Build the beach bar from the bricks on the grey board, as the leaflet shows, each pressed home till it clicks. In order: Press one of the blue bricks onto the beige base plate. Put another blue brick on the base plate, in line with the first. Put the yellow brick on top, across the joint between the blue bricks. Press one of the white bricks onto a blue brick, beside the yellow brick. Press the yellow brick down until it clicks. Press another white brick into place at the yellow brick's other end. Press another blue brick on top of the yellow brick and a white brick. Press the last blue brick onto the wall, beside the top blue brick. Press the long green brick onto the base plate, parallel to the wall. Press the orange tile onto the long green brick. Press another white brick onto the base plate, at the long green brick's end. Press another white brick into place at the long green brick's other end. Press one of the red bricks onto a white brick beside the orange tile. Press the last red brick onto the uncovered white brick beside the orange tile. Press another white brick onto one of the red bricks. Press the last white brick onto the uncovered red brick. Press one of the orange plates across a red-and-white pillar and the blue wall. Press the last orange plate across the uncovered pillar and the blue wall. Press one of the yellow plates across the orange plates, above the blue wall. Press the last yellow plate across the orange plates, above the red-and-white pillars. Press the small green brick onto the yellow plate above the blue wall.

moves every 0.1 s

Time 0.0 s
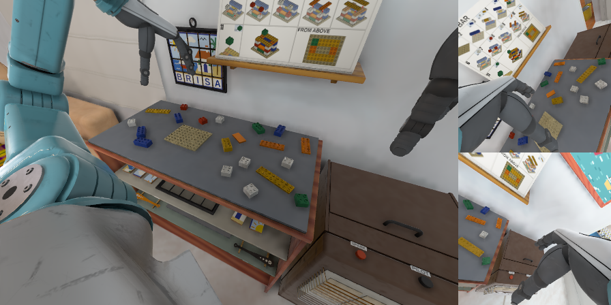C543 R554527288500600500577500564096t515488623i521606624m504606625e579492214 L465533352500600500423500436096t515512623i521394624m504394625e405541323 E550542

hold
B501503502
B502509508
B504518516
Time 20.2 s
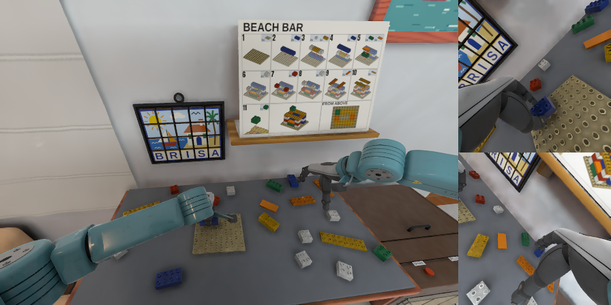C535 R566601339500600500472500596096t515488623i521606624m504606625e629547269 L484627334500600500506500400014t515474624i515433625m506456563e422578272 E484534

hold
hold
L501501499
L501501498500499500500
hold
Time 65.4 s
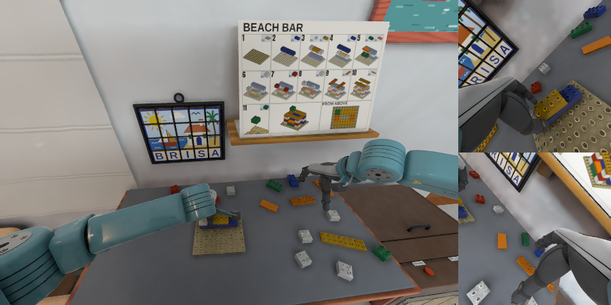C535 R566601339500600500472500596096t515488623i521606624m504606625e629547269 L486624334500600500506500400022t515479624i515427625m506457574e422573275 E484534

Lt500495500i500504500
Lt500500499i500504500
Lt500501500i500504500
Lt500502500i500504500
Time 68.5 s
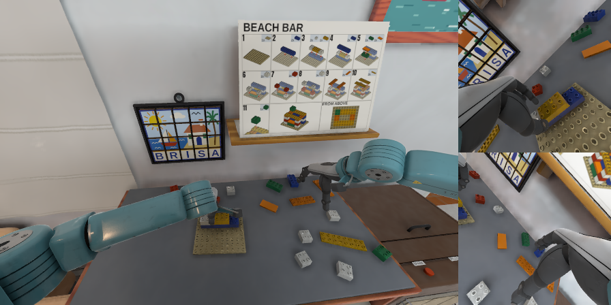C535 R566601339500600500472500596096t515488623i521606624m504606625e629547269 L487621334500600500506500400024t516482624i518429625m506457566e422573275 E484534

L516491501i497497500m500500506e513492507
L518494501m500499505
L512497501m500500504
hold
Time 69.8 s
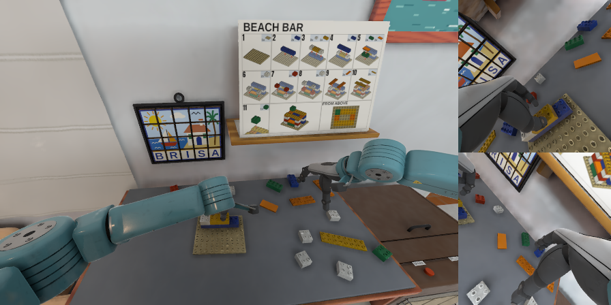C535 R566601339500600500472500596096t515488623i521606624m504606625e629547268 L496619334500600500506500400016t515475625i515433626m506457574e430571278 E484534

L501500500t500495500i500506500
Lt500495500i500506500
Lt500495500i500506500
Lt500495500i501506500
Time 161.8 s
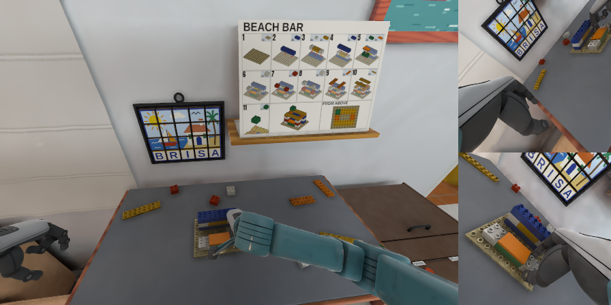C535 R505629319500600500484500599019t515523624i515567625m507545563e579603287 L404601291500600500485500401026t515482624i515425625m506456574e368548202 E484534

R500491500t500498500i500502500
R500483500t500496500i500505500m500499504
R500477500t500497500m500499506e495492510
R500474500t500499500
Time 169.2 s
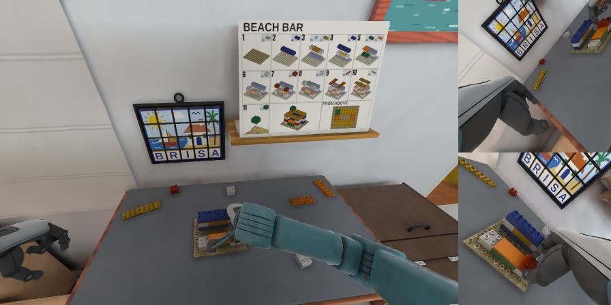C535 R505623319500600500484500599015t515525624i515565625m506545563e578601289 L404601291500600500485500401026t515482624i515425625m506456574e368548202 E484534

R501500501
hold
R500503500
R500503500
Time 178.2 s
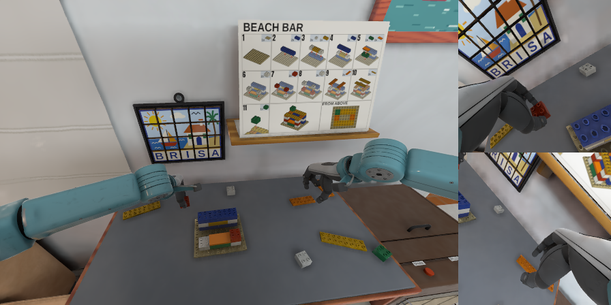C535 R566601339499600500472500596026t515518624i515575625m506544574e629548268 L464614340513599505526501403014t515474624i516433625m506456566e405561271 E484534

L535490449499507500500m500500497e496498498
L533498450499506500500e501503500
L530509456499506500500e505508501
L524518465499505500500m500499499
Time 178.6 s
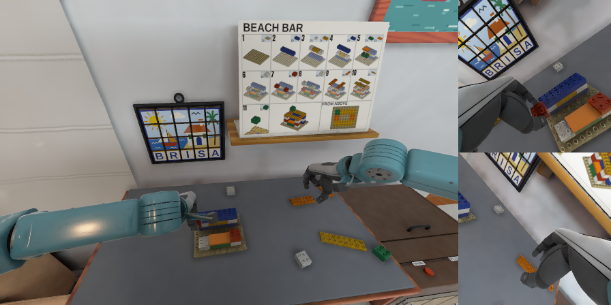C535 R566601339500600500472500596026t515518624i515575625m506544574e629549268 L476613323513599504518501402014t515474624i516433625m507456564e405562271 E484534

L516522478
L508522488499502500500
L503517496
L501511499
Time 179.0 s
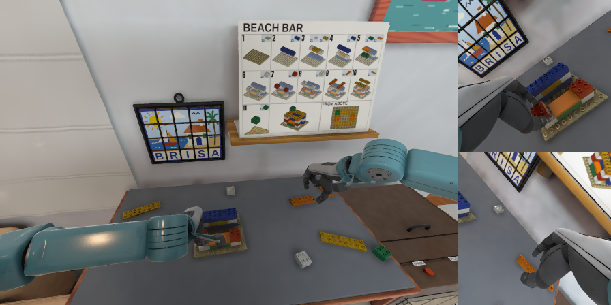C535 R566601339500600500472500596026t515518624i515575625m506544574e629549268 L480622316514599502515500401015t515474624i516433625m506455563e407567270 E484534

L500505500
hold
hold
hold
L502500500
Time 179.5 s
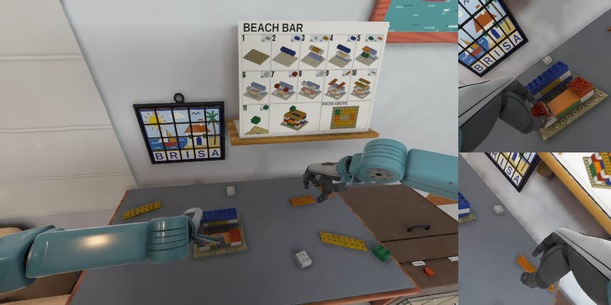C535 R566601339500600500472500596026t515518624i515575625m506544574e629549268 L480623316514599502515500401015t515474624i516433625m506455563e407568270 E484534

L503501499
L503501499
L502501499500501500500
hold
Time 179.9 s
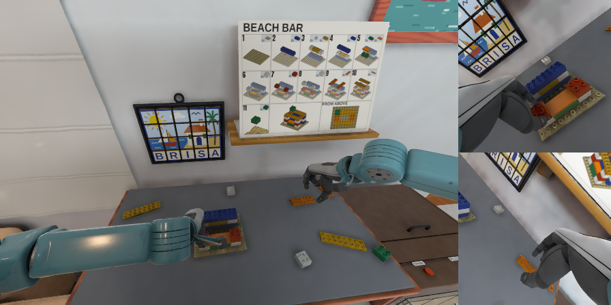C535 R566601339500600500472500596026t515518624i515575625m506544574e629549268 L481624316514599502514500401015t515474624i516433625m506455563e408568270 E484534

L500501500
L500502500
L500503500
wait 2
L500500500
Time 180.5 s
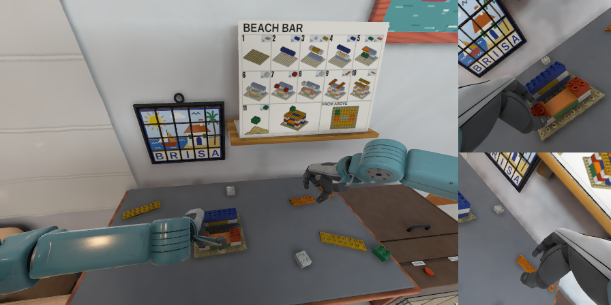C535 R566601339500600500472500596026t515518624i515575625m506544574e629549268 L481624316514599502514500401015t515474624i516433625m506455563e408569270 E484534

L500498500
L500498499
hold
L500500499
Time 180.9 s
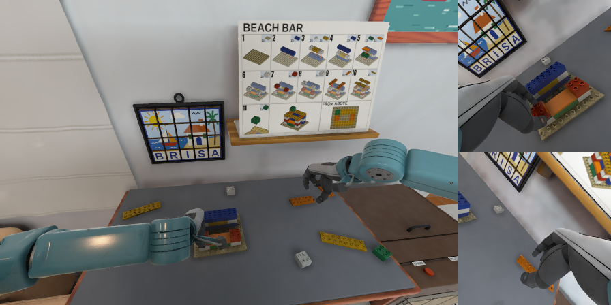C535 R566601339500600500472500596026t515518624i515575625m506544574e629549268 L481623316514599502514500401015t515474624i516433625m506455563e407568270 E484534

L500502500
L500503500
L501503500
hold
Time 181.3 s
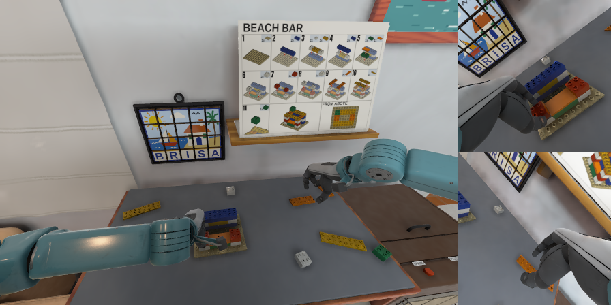C535 R566601339500600500472500596026t515518624i515575625m506544574e629549268 L481624316514599502514500401015t515474624i516433625m506455563e408569270 E484534

hold
hold
L500505500t502477493i503523492
L500509500t502476493i503524492e501502500
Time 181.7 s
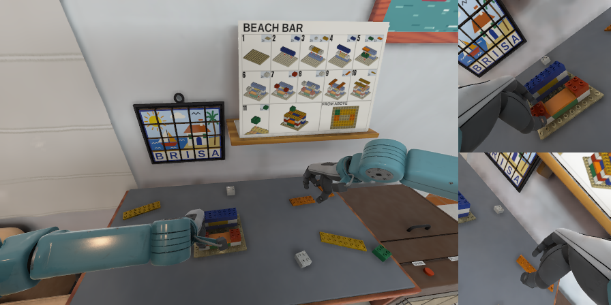C535 R566601339500600500472500596026t515518624i515575625m506544574e629549268 L482624316514599502514500401015t515474624i516433625m506455563e408569270 E484534

L500511499e501503500
L500511500e501504500
L500511499
L500510499
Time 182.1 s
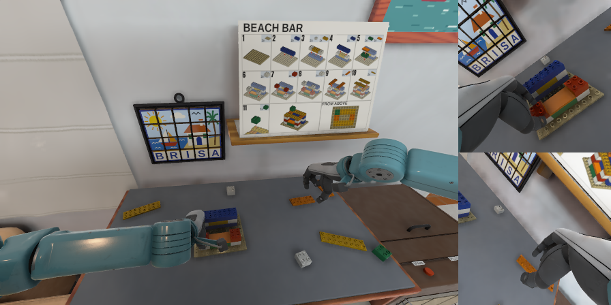C535 R566601339500600500472500596026t515518624i515575625m506544574e629548268 L482625316514599503514501401015t515474624i515434625m506455563e408569271 E484534

L500507499
L500503499
hold
hold
hold
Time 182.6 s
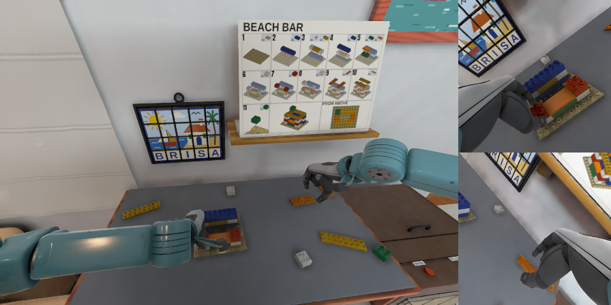C535 R566601339500600500472500596026t515518624i515575625m506544574e629548268 L482625316514599503514501401014t515474624i515434625m507455563e408569271 E484534

L500509500t503472490i505527489
L500513500i505528489
L500514499t503471490
L500512499
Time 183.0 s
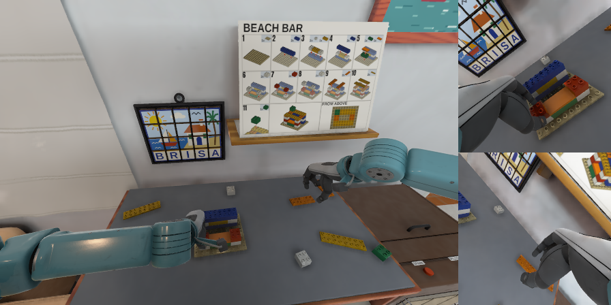C535 R566601339500600500472500596026t515518624i515575625m506544574e629548269 L482625316514599503514501401014t515474624i515434625m507455563e408569271 E484534

L500508499
L500503499
L500503499
L500503499
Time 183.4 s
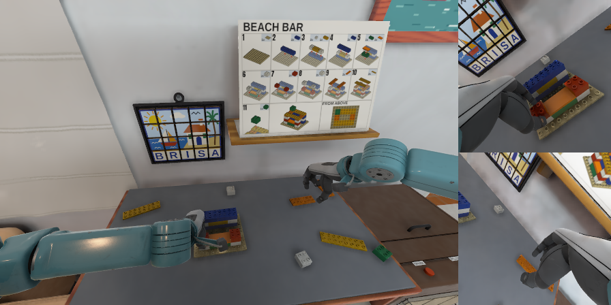C535 R566601339500600500472500596026t515518624i515575625m506544574e629548268 L482625316514599503514501401014t515474624i515434625m507455563e408569270 E484534

hold
hold
R496501503501500499500t500497500i500504500e496532503 Lt502478493i503521493
R491501505501501499500t500495500i500505500e488562507 L500502499t501492498i501508498
R485502507501501499500e481561514 Lt500501500i500499500
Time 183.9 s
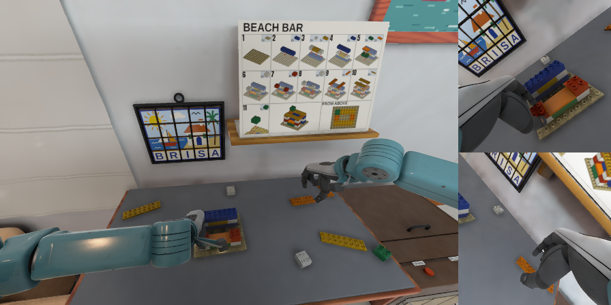C535 R565601340500600501473499596030t515516624i515578625m506544574e627560269 L482625316514599503514501401015t515474624i515433625m507455563e408569270 E484534

R481503509501502498500 L500500500t500501500
R475504512501502497500 L500497500t500502500i500499500
R471504515501502496500 L500493500t500502500i500499500
R467506516502502496500 L500486500t500506500i500495500m500500502
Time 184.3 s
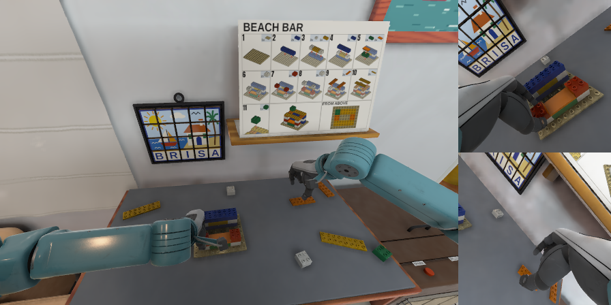C535 R555602345504600502475499597033t515513624i515580625m506544574e616576279 L482624315514599502514500401019t515477624i515431625m507455563e408569270 E484534

R464507517502503496500 L499480499i500493500m500501506e497486503
R463509518502503496500 L494477498t500504500i500495500
R463510518502503496500 L486478496500501501500m500500506
R463512517503502496500 L472480491500503501500m500500506
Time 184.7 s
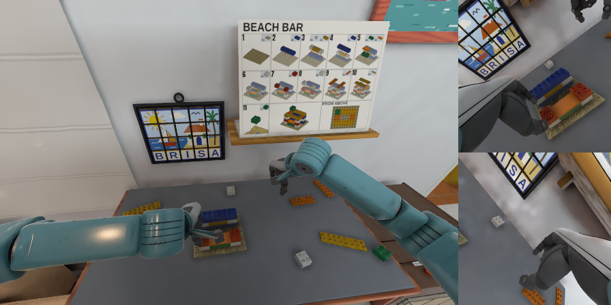C535 R542605351509599504479498598033t515513624i515580625m506544574e599585291 L480616315514599502514500401026t515481624i515425625m506456568e404563270 E484534

R463512517503502496500 L459483487500505502500
R463514517502503496500 L448487484499506503500e454482465
R464516517502503496500 L443488482499506503500e452481456
R466517517502503496500 L441489481499506503500m500500501e453482448
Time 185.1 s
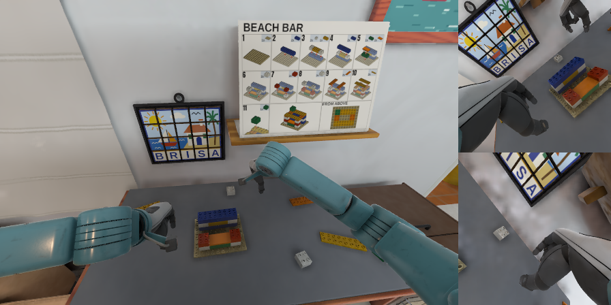C535 R525612359516598506483497598033t515513624i515580625m506544574e582589299 L459609308510600501506501400026t515482624i515425625m507456573e387556257 E484534

R466517517502502497500 L440489481500507503500e459484442
R466517517502502497500 L440489481500507503500
R467517516501502497500 L440489481499507503500
R472516514500502497500 L440490481499506503500
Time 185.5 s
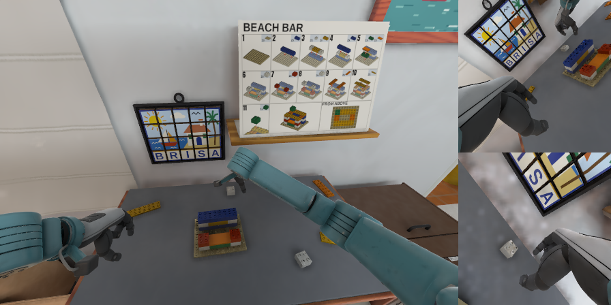C535 R511619367522597507486496599033t515513624i515580625m506544574e566589302 L434604300506600500496501400026t515482624i515425625m507456574e371550231 E484534

R477515512499502498500 L440492481500506504500
R483513509499502498500 L443494482500506504500
R487510506499501498500 L450496484500506503500
R491507505499500499500 L463498489500504502500
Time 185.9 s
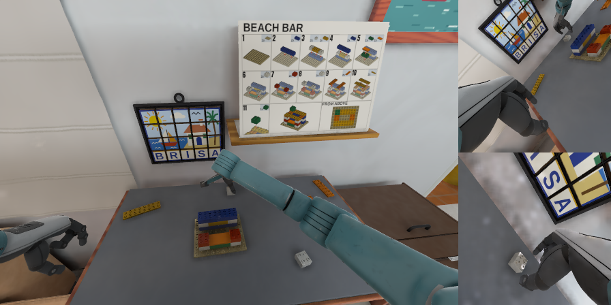C535 R504624371525597505489498599033t515513624i515580625m506544574e555588304 L410601293502600501488501401026t515482624i515425625m507456574e368548207 E484534

R495506503498500500500 L476500493500503501500
L488500497
R500501501 L496500499
hold
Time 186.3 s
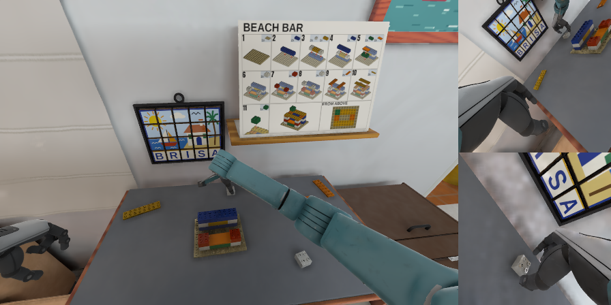C535 R502626371525597503489500599033t515513624i515580625m506544574e553587304 L404601291501600501485501401026t515482624i515425625m507456574e368547202 E484534

hold
hold
R500504499t500506500i500495500
R500509499
R500511499i500495500
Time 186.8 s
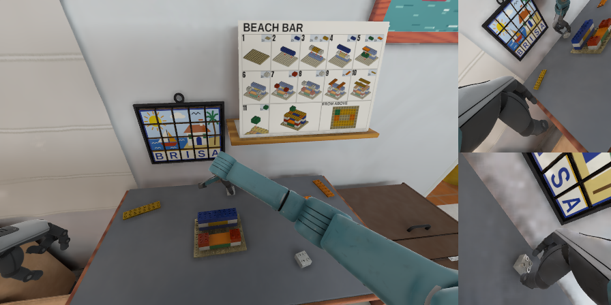C535 R502628371525597503489500599027t515518624i515576625m506544574e553588303 L404601291501600501485501401026t515482624i515425625m507456574e368547202 E484534

R499511500t500504500i500495500
R500509500t500503500i500495500
R500506500t500503500i500495500
Rt500503500i500495500
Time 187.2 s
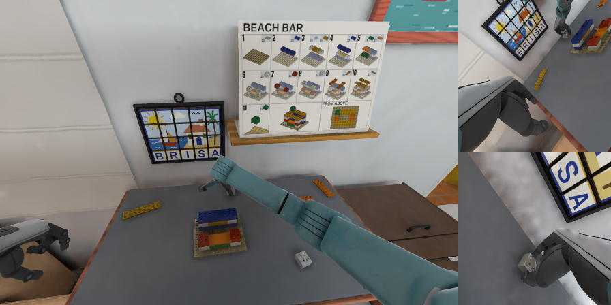C535 R502631371525597503489500599021t515521624i515570625m506544574e552589303 L404601291501600500485501401026t515482624i515425625m507456574e368547202 E484534

Rt500503500i500495500
Rt500503500i500495500
Rt500504500i500495500
Rt500502500
R500499499t501510498i502489497m500500498
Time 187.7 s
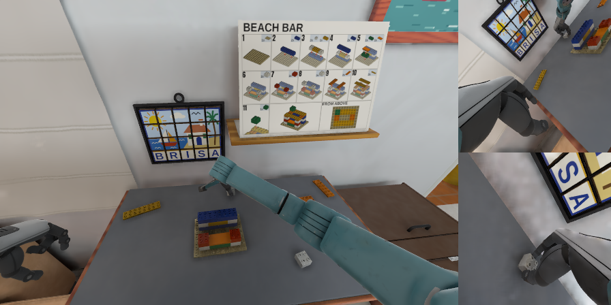C535 R502631371525597503489500599017t515523624i515567626m506544574e552589303 L404601291501600501485501401026t515482624i515425625m507456574e368547202 E484534

R500496498500498500500t502518495i503482494m500500497
R499492495500496500500t502521494i503481493m500500497
R495485487500490500500t502522494i503480493m500500497
R492479478500483500500m500500497
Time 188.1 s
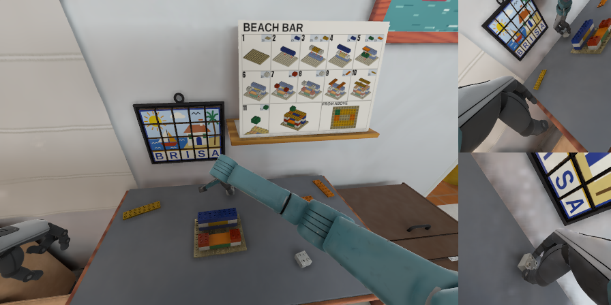C535 R501628369525597505481500598015t515524624i515565625m507544571e555589302 L404601291501600500485501401026t515482624i515425625m507456574e368547202 E484534

R489475468500475499500m500500497e526500501
R487474461500469499500m500500497e528498501
R485474457500466500500
R484476456499465500500m500500497
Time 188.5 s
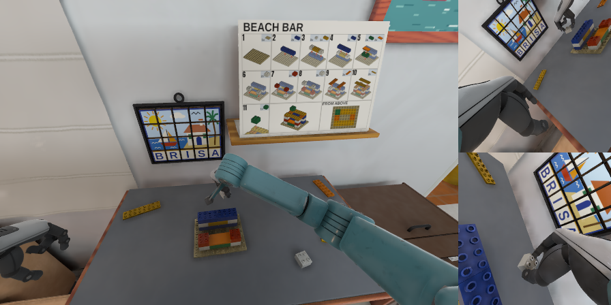C535 R496617354521596516444499583015t515524624i515565625m507544567e566589302 L404601291501600501485501401026t515482624i515425625m507456574e368547202 E484534

R485482457499465500500
R485488458499465500500m500500497
R485494457499466500500
R485498457499466500500
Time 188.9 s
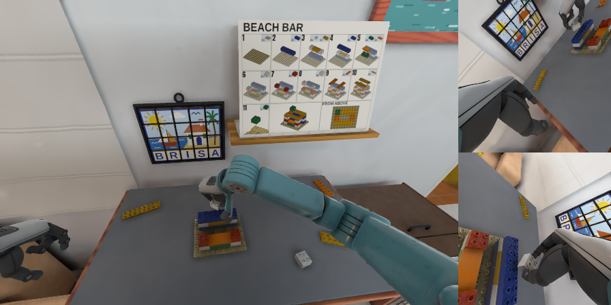C535 R489611336512596524411499546015t515524624i515565625m507544564e572588302 L404601291501600500485501401026t515482624i515425625m507456574e368547202 E484534

R485503457499465500500m500501498
R486507459499466500500
R487512465500471500500
R490516473500477500500
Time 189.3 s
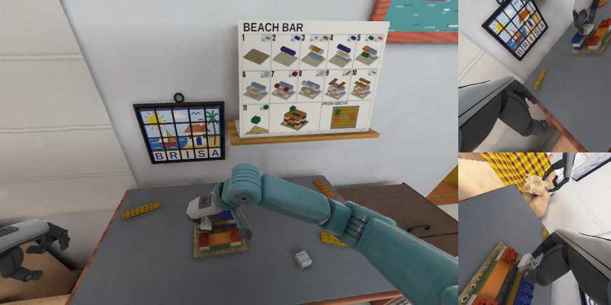C535 R483614320500596527400500500016t515524624i515565625m507545562e574589301 L404601291501600500485501401026t515482624i515425625m507456574e368547202 E484534

R493514483499486500500
R497511492499493500500
R499506497
hold
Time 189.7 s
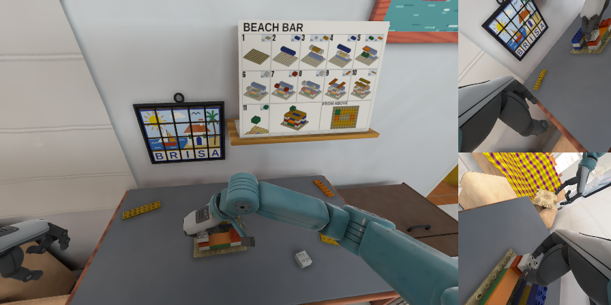C535 R481618315496596526401500486016t515524624i515565625m507545562e574590300 L404601291501600500485501401026t515482624i515425625m507456574e368547202 E484534

hold
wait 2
R501501500
hold
R500502500
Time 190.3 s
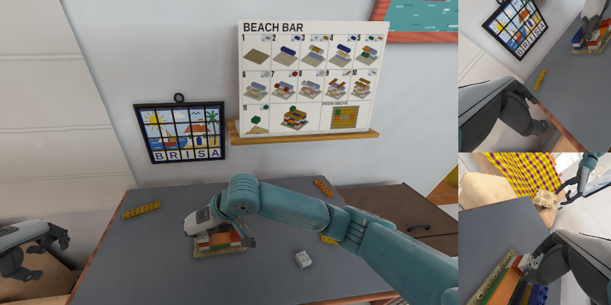C535 R481618315496597526401500487016t515524624i515565625m507545562e575591300 L404601291501600501485501401026t515482624i515425625m507456574e368547202 E484534

R500502500
R500502500
hold
R500501500
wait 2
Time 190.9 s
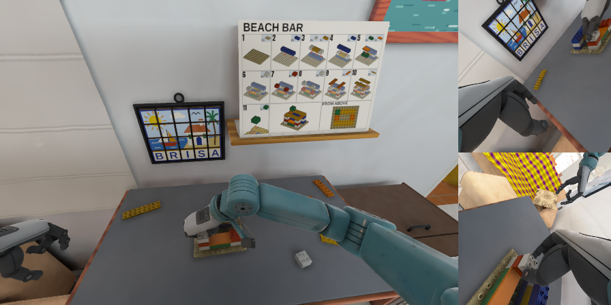C535 R481619315496597526401500487016t515524624i515565625m507545562e575591300 L404601291501600501485501401026t515482624i515425625m507456574e368547202 E484534

R500505500t503525492i504477491
R500509501t503526492i504476491
R500511501i504476491
R500511501
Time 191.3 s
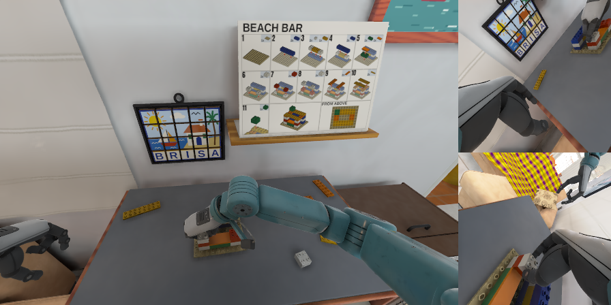C535 R481620315496596526401499487015t515524624i516565625m507545562e575591299 L404601291501600501485501401026t515482624i515425625m507456574e367547202 E484534

R500511501
R500510501i504476491
R500507501
R501503500
hold
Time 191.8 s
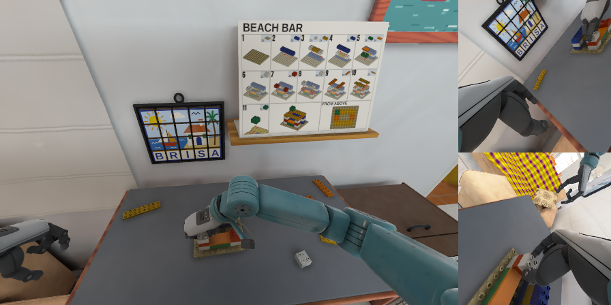C535 R481620316496596526401499487015t516524624i518565625m507545562e575591299 L404601291501600501485501401026t515482624i515425625m507456574e368547202 E484534

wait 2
R500503499t500513497i500487496
Rt500499500i500499500
R500502500i500501500
R500500500t500499500i501502500
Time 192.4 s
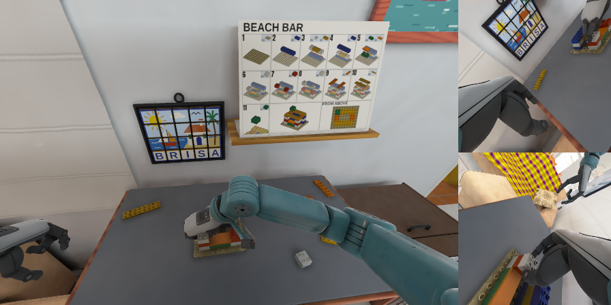C535 R481620315496597526401500487018t515522624i517566625m507545562e575591299 L404601291501600501485501401026t515482624i515425625m507456574e368547202 E484534

R500497500t501499500i501502500
R501493500t501498500i501502500
R505488499t500492500i500510500m500499504
R511485499499499500500t499491500i498512500m500498507
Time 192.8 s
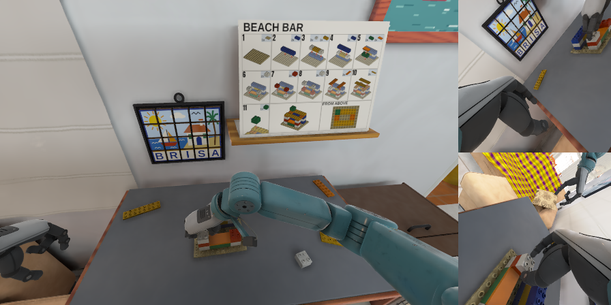C535 R482617315496597526401500487025t516518624i518573626m507544564e575590300 L404601291501600501485501401026t515482624i515425625m507456574e368547202 E484534

R523487497497498499500t499493500m500499509
R537491495496497499500i498505500m500499507
R550497494495497499500m499500505
R558503493494496499500
